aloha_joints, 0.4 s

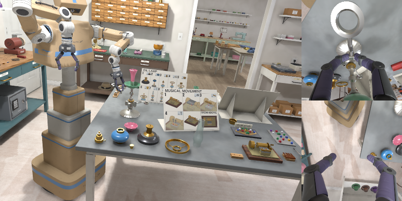R joints 142 42 -121 129 -72 32 142, 304 -284 390, 0 0 -100, 86 50 0, 77, tips 0 -47 146, 0 47 147. L joints 89 17 -112 108 -70 -27 79, 394 160 166, 32 2 -95, 19 98 9, 7, tips 0 12 145, 0 -12 146. Torso joints 589. Base. Camera 1364 -1264 766, -41 84 -36, 87 48 10
[1.556, 0.289, -1.960, 1.890, -1.229, -0.472, 1.380, 0.06, 0.000, 0.012, 0.145, 0.000, -0.012, 0.146, 2.470, 0.731, -2.107, 2.250, -1.249, 0.556, 2.476, 0.61, 0.000, -0.047, 0.146, 0.000, 0.047, 0.147, 0.589, 0.000, 0.000, 0.000]

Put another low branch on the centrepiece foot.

[1.458, 0.105, -1.944, 1.612, -1.236, -0.604, 1.716, 0.00, 0.000, -0.013, 0.131, 0.000, 0.024, 0.122, 2.470, 0.732, -2.106, 2.250, -1.248, 0.557, 2.477, 0.62, 0.000, -0.047, 0.146, 0.000, 0.047, 0.147, 0.588, 0.000, 0.000, 0.000]
